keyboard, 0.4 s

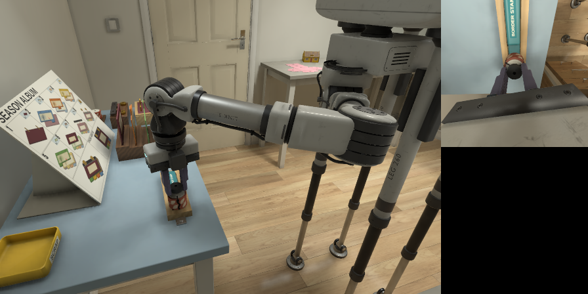R -109 385 485, 0 100 0, 88 0 48, 29. Base. Camera 460, 0 49 87, 100 1 0

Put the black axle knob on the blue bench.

> q47 l1 x29
